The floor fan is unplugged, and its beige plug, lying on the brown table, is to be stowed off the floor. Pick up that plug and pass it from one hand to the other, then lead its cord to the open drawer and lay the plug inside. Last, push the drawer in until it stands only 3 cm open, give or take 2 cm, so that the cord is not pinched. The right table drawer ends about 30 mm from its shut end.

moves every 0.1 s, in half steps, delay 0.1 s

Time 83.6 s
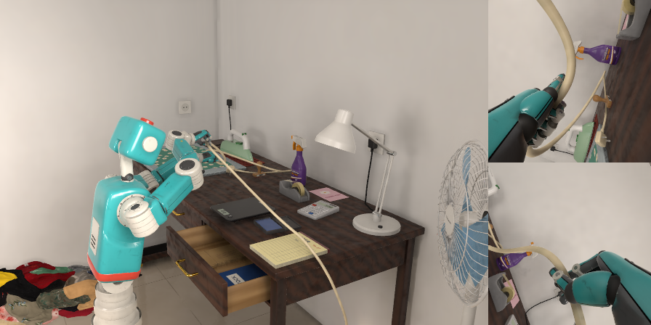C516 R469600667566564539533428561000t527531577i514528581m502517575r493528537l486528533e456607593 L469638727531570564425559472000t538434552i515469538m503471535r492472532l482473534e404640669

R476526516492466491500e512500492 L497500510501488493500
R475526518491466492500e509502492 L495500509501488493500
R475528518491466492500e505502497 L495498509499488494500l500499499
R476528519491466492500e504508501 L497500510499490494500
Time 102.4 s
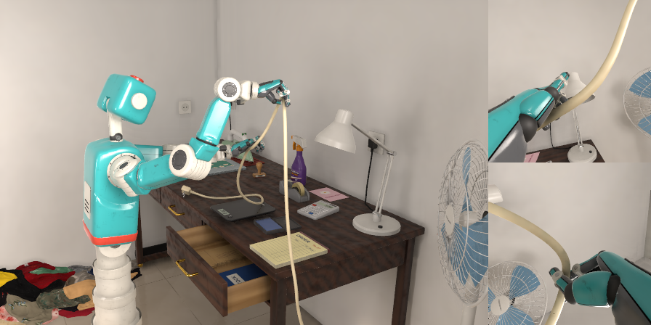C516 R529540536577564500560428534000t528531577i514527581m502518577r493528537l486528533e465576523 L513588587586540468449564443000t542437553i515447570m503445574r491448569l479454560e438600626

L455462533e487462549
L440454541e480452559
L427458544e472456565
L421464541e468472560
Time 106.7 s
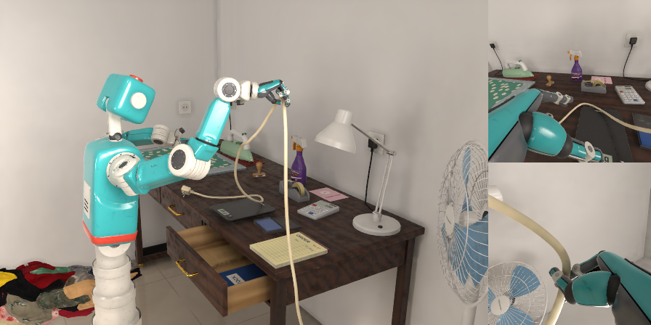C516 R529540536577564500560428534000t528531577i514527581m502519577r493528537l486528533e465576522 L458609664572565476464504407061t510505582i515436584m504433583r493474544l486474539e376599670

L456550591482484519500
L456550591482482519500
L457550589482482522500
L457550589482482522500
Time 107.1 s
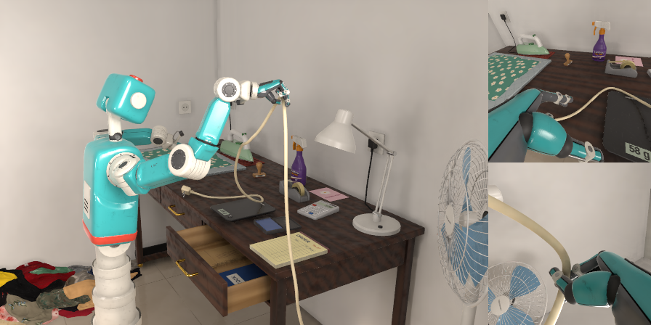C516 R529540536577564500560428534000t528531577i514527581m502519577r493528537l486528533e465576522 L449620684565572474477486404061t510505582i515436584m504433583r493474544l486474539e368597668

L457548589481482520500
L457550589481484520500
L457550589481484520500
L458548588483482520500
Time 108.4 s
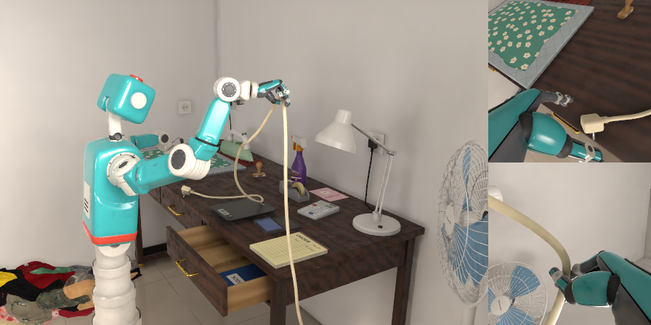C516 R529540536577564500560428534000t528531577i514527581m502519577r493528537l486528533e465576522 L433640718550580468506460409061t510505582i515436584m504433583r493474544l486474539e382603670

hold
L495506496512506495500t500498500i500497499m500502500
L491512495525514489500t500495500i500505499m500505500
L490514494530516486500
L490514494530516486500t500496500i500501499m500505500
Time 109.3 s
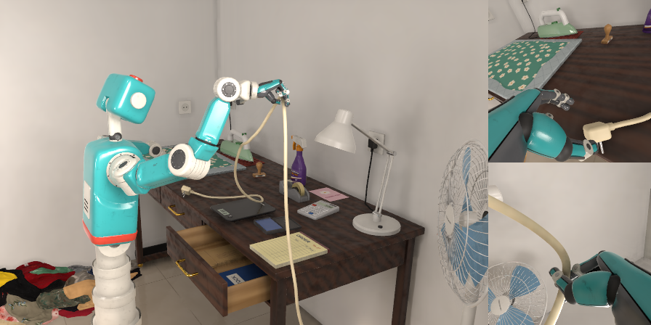C516 R528540536577564500560428534000t528531577i514527581m502519577r493528537l486528533e465576522 L431644717558580484486490402044t510495582i515442583m504441583r493474544l486474539e370603668

L490514494530516486500r500500501
L491514495530516486500
L490516497532516487500e500504503
L491516495531516487500t500501500e504506501
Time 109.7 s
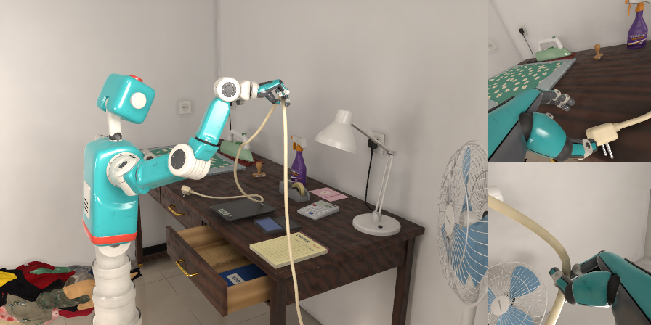C516 R528540536577564500560428534000t528531577i514527581m502519577r493528537l486528533e465576522 L430648717563577494474514404045t510496582i515442583m504442583r494473544l486474539e367603667

L491514495530518486500
L492514494529518487500
L492518494529518487500
L497522495527516486500
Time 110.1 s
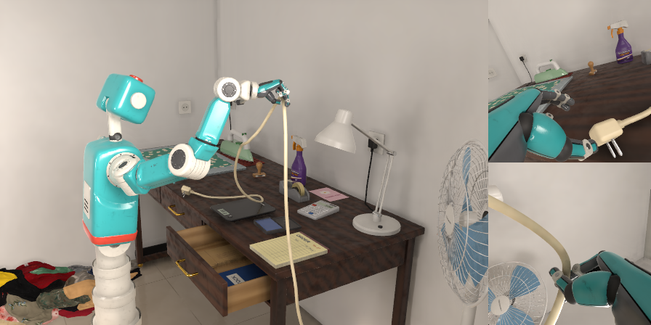C516 R528540536577564500560428534000t528531577i514527581m502519577r493528537l486528533e465576523 L428651716570571502465538414046t510497582i515442583m504442583r494474544l486474539e368605667

L515534497518510491500
L534544500508504496500
L536538501504502498500
L524524499
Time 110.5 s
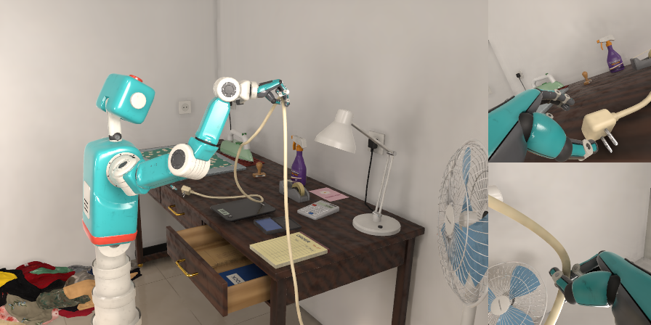C516 R528540536577564500560428534000t528531577i514527581m502519577r493528537l486528533e465576523 L432658716575566506461551423046t510497582i515442583m504442583r494474544l486474539e375614667

L510510498
L501502498
hold
hold
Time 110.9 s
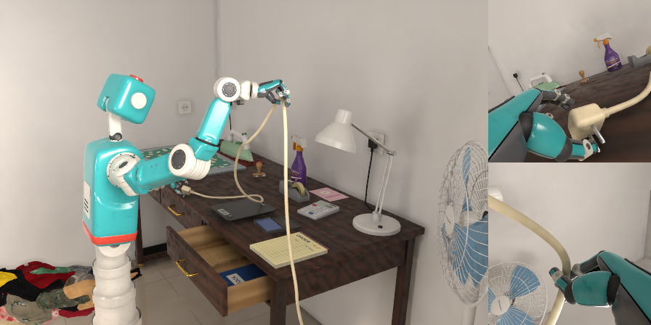C516 R528540536577564500560428534000t528531577i514527581m502519577r493528537l486528533e465576522 L435662717575566506461552424046t510497582i515442583m504442583r493474544l486474539e380618666

L498502496t500496500i500504500m500505500
L498504496
Lt500496500i500504500m500505500
Lt500496500i500504500m500505500
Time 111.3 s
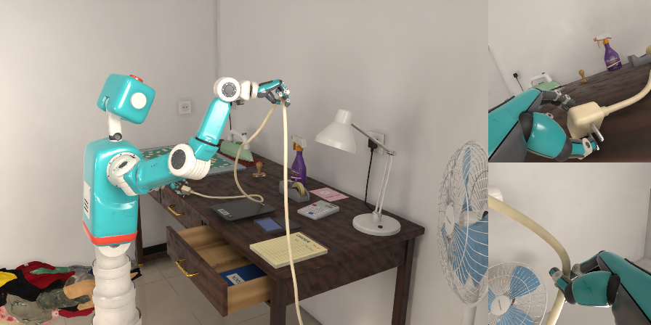C516 R529540536577564500560428534000t528531577i514527581m502519577r493528537l486528533e465576523 L435663716575566506461552424040t510494582i515444583m504445583r493474544l486474539e381618665

Lt500496500i500505500m500505500
Lt500496500i500505500m500505500
Lt500496500i500505500m500505500
Lt500496500i500505500m500505500
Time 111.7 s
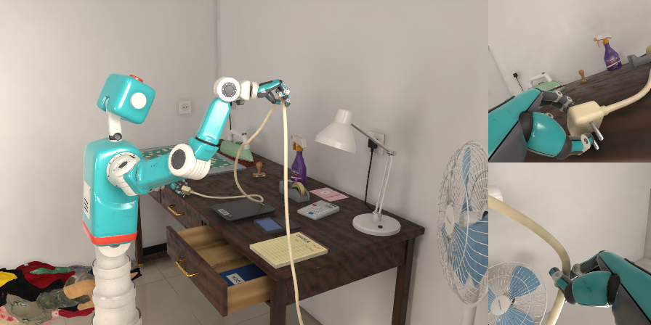C516 R528540536577564500560428534000t528531577i514527581m502519577r493528537l486528533e465576523 L435663716575566506461552424030t510490582i515450583m504451583r493474544l486474539e381618665

Lt500495500i500505500m500505500
L497496497t500495500i500506500m500506500
L498488496t500499500i500506500m500501500
L501478493t500493498i500503499m500503498r500500499
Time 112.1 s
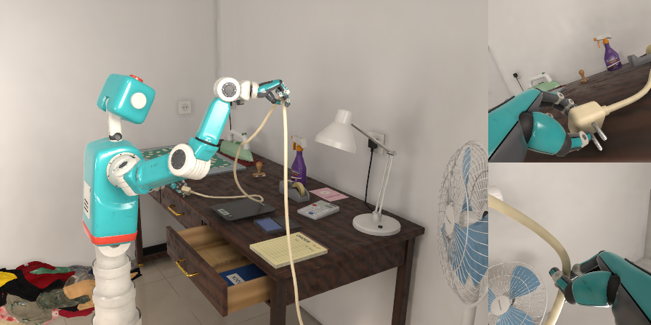C516 R529540536577564500560428534000t528531577i514527581m502519577r493528537l486528533e465576523 L435662716575566506461552424022t510487583i515455583m504456583r493474544l486474539e380618666

L506468490t502483496i499505498m499506497r500500498l500500499
L510460485t503475492i499508497m499510496l500500498
L514456480i499510497m499510496r500500498
L515460482t503477492i499511496m500512495r500500498l501500498
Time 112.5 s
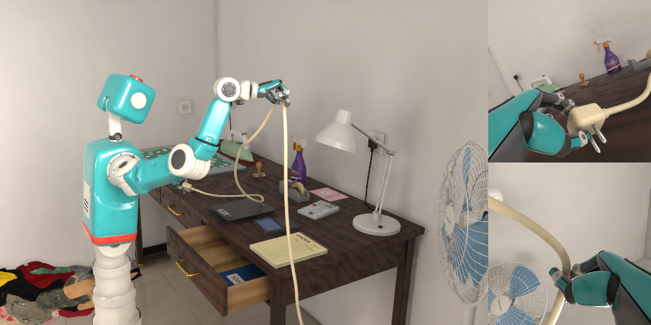C516 R528540536577564500560428534000t528531577i514527581m502519577r493528537l486528533e465576522 L437657715575566506461552424020t510486582i515456583m504456583r494474542l486474538e375614667

L510474488r500500498
Lr500500498l501500498
Lr500500498
hold
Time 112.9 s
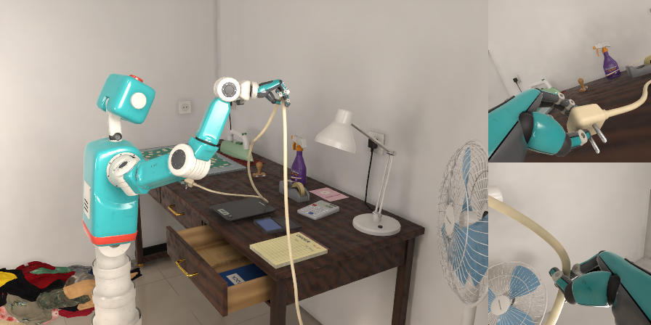C516 R529540536577564500560428534000t528531577i514527581m502518577r493528537l486528533e465576523 L439651713575566506461552424019t510485582i516457583m505457583r494474540l487474536e372611667

hold
hold
hold
hold
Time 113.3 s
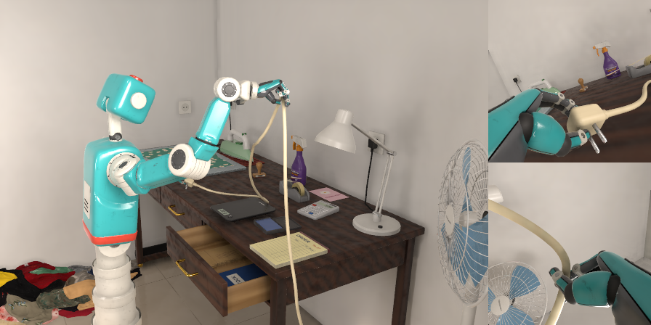C516 R528540536577564500560428534000t528531577i514527581m502518577r493528537l486528533e465576523 L439651713575566506461552424019t510485582i516457583m505457583r494474539l487474535e372611667

hold
hold
hold
hold
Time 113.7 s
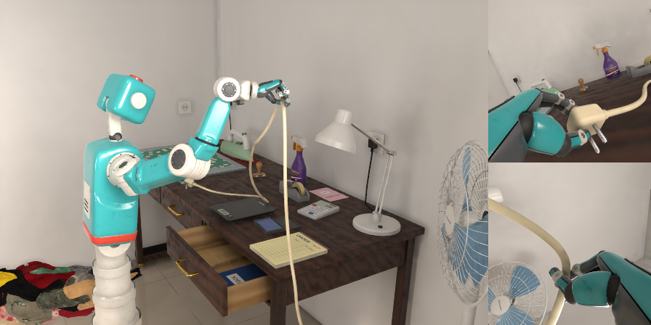C516 R528540536577564500560428534000t528531577i514527581m502518577r493528537l486528533e465576523 L439651713575566506461552424019t510485582i516457583m505457583r494474539l487474535e372611667

hold
R496494499 L498492496
R496482499e505486509 L498480496t504477492m499511496r500499499l500499499e500490497
R494466498e508472512 L497466497e501480496
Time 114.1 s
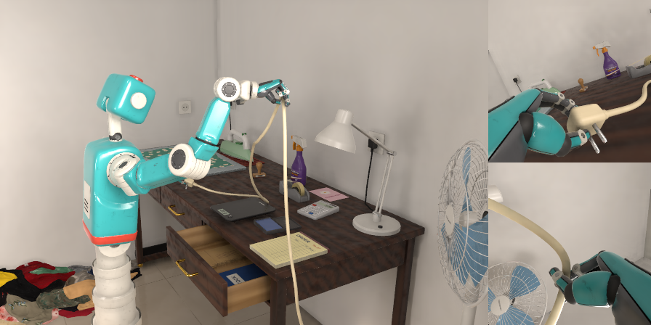C516 R528540536577564500560428534000t528531577i514527581m502518577r493528537l486528533e465575523 L439651712575566506461552424019t510485582i516457583m505457583r494474539l487474535e372610667

R494454498e505458512 L497454497e499470494
R497446497e503448518 L497446497e497464495
R498442499e502444520 L498444496e495462496
R497450500e503452513 L498450496e500464497
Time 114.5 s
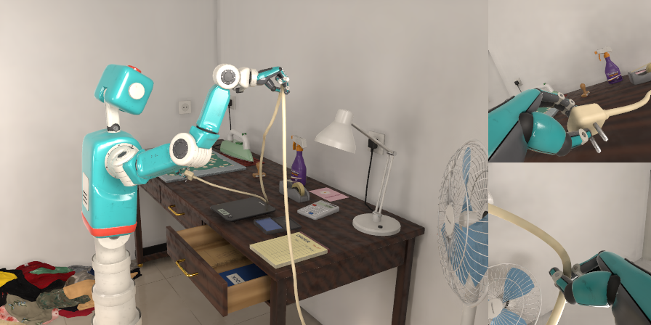C516 R528531536577564500560428534000t528531577i514527581m502518576r493528537l486528533e466567525 L439642713575566506461552424019t511486582i516457583m505457583r494473538l486473534e371604666

R496454499e501456508 L498454496e503464497
R497456497e502458507 L497456497e503464497
R497456497e502456507 L497454497e503464497
R496456499e501456506 L498454496e504464495
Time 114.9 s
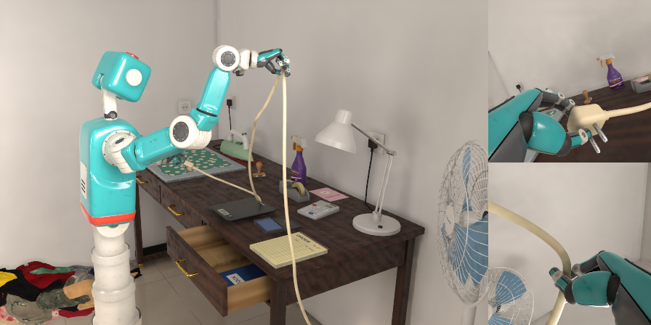C516 R528521536577564500560428534000t528531577i514527581m502518576r493528537l486528533e466557527 L439632713575566506461552424019t511486582i516457583m505457583r494473538l486473534e370595665

R497454500e501454508 L498454496e503464497
R498454499e501454508 L497456497e503464497
R498460499e502462507 L497460497e505466497
R497472500e504474501 L497470497e511474496
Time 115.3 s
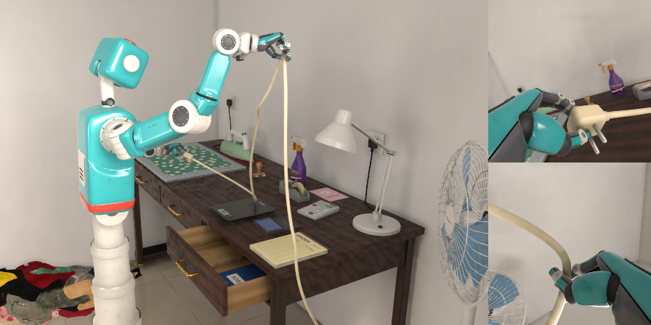C516 R528511536577564500560428534000t528531577i514527581m502518576r493528537l486528533e466547527 L439622712575566506461552424019t511485582i516457583m505457583r494473538l486473534e370587665

hold
R497496497
hold
hold
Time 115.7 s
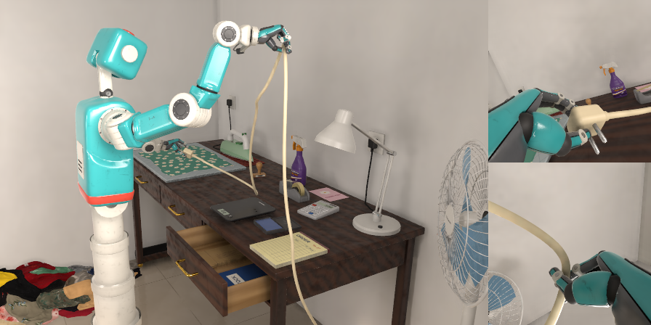C516 R529508536577564500560428534000t528531577i514527581m502518576r493528537l486528533e466544527 L439619712575566506461552424019t511485582i516457583m505457583r494473538l486473534e371584664

hold
hold
L498496496
hold
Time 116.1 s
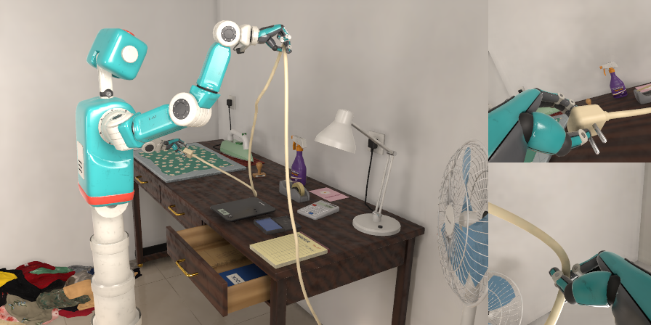C516 R529508536577564500560428534000t528531577i514527581m502518576r493528537l486528533e466544527 L439619713575566506461552424019t511485582i516457583m505457583r494473538l486473534e371584664

hold
hold
hold
hold
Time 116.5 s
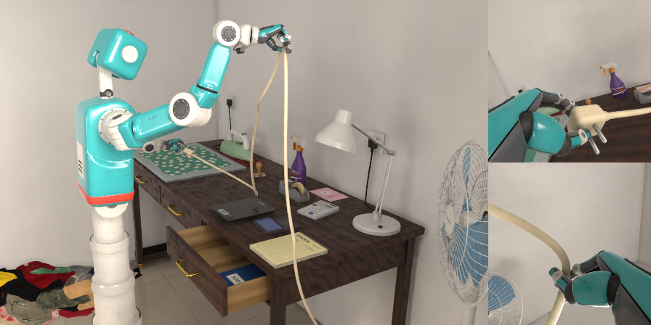C516 R529508536577564500560428534000t528531577i514527581m502518576r493528537l486528533e466544527 L439619712575566506461552424019t511485582i516457583m505457583r494473538l486473534e371584664

hold
hold
hold
hold
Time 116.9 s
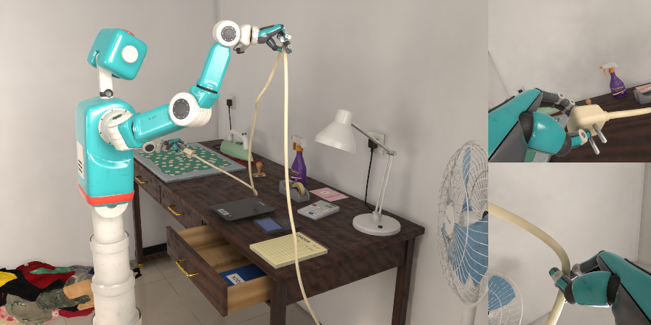C516 R529508536577564500560428534000t528531577i514527581m502518576r493528537l486528533e466544527 L439619712575566506461552424019t511485582i516457583m505457583r494473538l486473534e371584664

hold
hold
hold
hold
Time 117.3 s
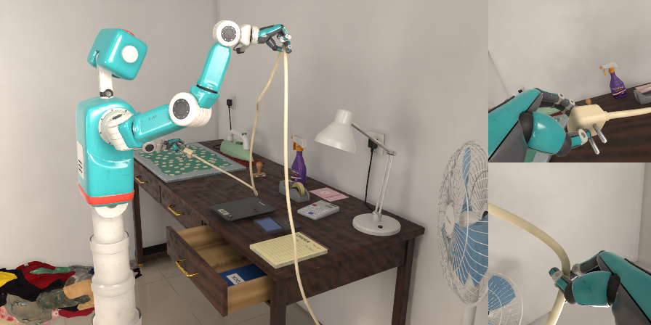C516 R529508536577564500560428534000t528531577i514527581m502518576r493528537l486528533e466544527 L439619712575566506461552424019t511485582i516457583m505457583r494473538l486473534e371584664

hold
hold
hold
hold
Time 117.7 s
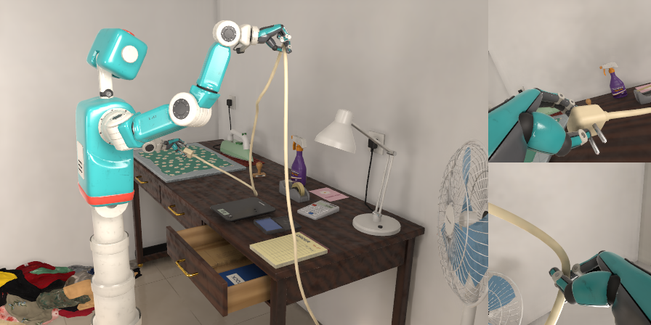C516 R529508536577564500560428534000t528531577i514527581m502518576r493528537l486528533e466544527 L439619712575566506461552424019t511485582i516457583m505457583r494473538l486473534e371584664

hold
hold
Lt504477492m498512495r500499499l500499500
hold
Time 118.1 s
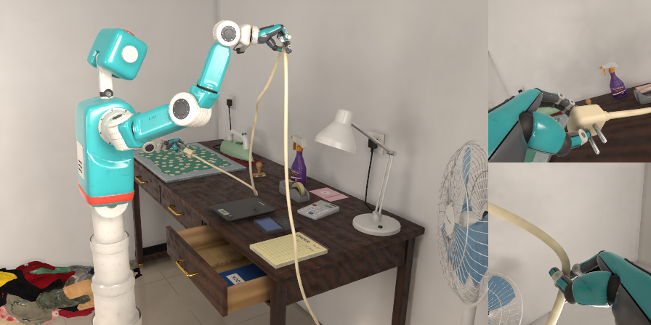C516 R529508536577564500560428534000t528531577i514527581m502518576r493528537l486528533e466544527 L439619712575566506461552424019t511485582i516457583m505457583r494473538l486473534e371584664

hold
hold
hold
hold
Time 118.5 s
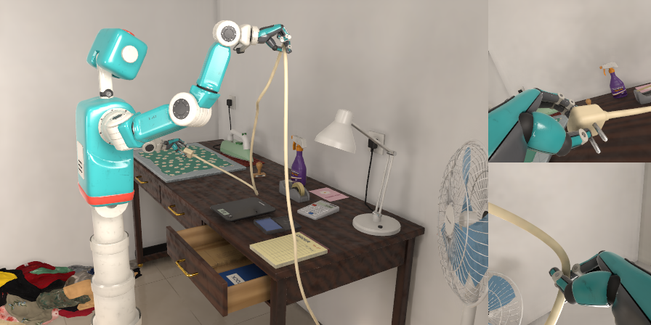C516 R529508536577564500560428534000t528531577i514527581m502518576r493528537l486528533e466544527 L439619712575566506461552424019t511486582i516457583m504457583r494472537l486473534e371584664

hold
hold
hold
hold
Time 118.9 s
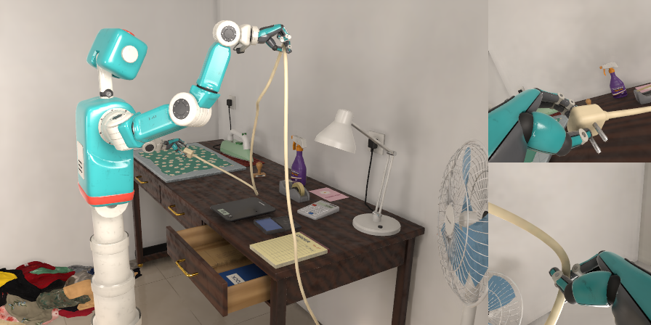C516 R529508536577564500560428534000t528531577i514527581m502518576r493528537l486528533e466544527 L439619712575566506461552424019t511486582i516457583m504457583r494472537l486473534e371584664

hold
hold
Lt502477491m500510495l500500499
hold
R495500491500502500500 L499494492501500498500t502474490i498512496m499512495
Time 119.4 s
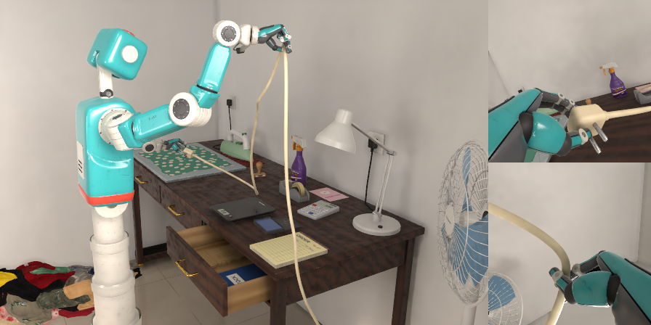C516 R529508536577564500560428534000t528531577i514527581m502518576r493528537l486528533e466544527 L439619712575566506461552424019t511485582i516457583m504457583r494472537l486472534e371584664

R492504470498506496500 L504484477504506498500t503474490
R488508451495508493500 L506470458508512496500m499513494
R488510443494508492500i497492495 L513454438515518494500
R488510443494510492500t487515494 L516444425516522493500
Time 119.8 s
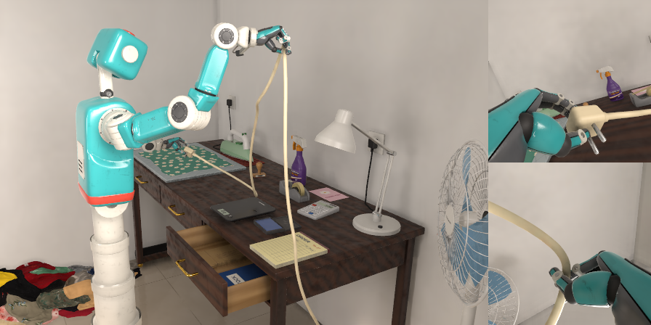C516 R528509531578562496559427534000t528531577i514527581m502518576r493528537l486528533e465546524 L440616708576565505458554427019t510485582i515456583m503456583r494472537l486473533e368583663

R488508443495510493500 L518440422516524493500
R489508444495510493500m500499499 L518440422518524494500
R488508446494510492500 L518440422519524493500
R488510446494510492500 L518442422518524491500
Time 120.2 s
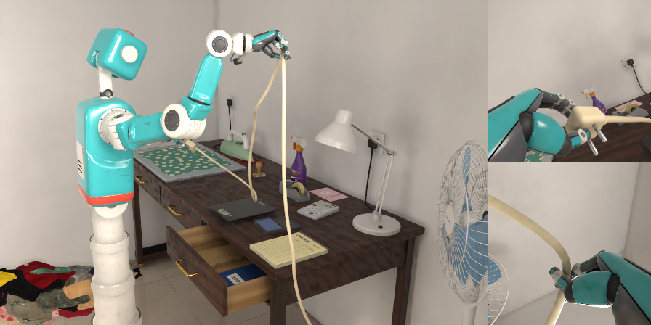C516 R526511518581557488557425533000t528531577i514527580m502519577r493528537l486528533e463550518 L445604692579562499449565443019t511485582i515456583m504457583r494472537l486473533e361584661

R488512446495510493500 L518442422518524491500
R490514447495508493500 L518442422516524493500
R490516447497508495500 L520446420516524493500
R491520448495510496500 L523450420518526491500
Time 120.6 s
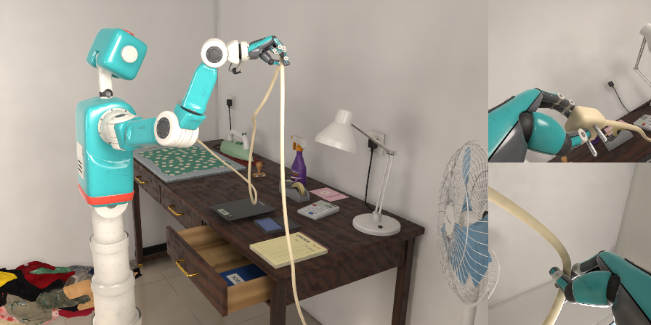C516 R524514506583552481555423532000t528531577i514527580m502519577r493528537l486528533e459553512 L450592676581558493444574462019t511485582i515456583m504457583r494472537l486473533e360587658

R491524451497508497500 L524454418518526491500
R492526454498508499500 L525460417518526491500t501474490i499514495m500512495
R493530455498508499500 L528466414519528493500
R495534459499506502500 L531472413519528493500
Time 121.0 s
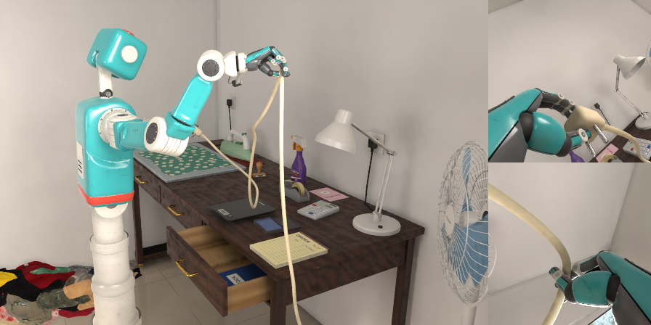C516 R523519495583549474555423531000t528531577i514527580m502519577r493528537l486528533e453556506 L455582658582555486443580483019t511485582i516456583m504457583r494472537l486473533e365591658

R495536462499506502500 L532478415519526493500
R494538464500506503500 L533480413518526491500
R494540464502506504500 L533480413518528491500
R495542465503506503500 L533480413519528493500
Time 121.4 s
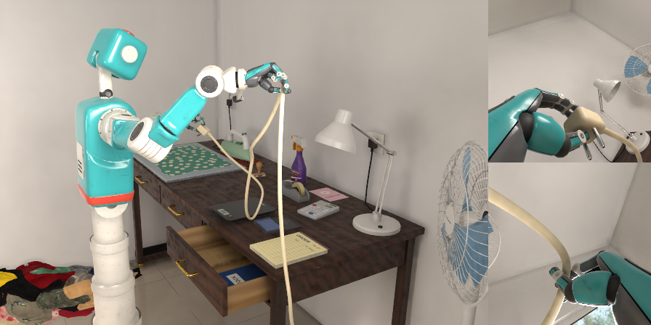C516 R523527486581550470558423529000t528531577i514527580m502519577r493528537l486528533e445556501 L463578639581554478446584506019t508485582i517457583m504456583r494472537l486473533e377594659

R495542465502506501500 L533482413518528494500t506474490
R495540465500506503500 L533482413516528493500
R495540465502506504500 L533480413518526491500
R495540465502504504500 L533480413519526493500
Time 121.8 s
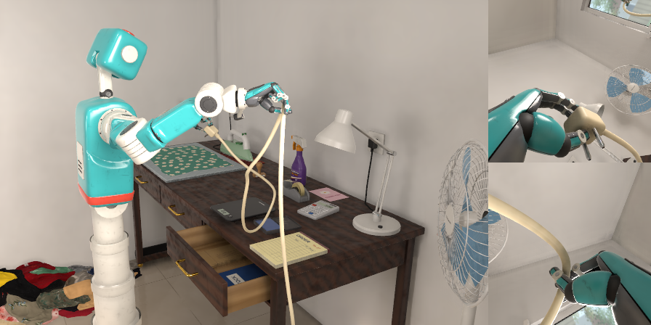C516 R523536478579552467560424525000t528531577i514527580m502519577r493528537l486528533e441556499 L471574620578554469453584528019t509485582i517456583m504456583r494472537l486473533e393595657

R494540464502504504500 L532480415519528493500
R495540465502506504500 L532482415518528491500
R495540465500506503500 L531482416516526493500
R495540465500506503500m499498498 L528482422516524493500
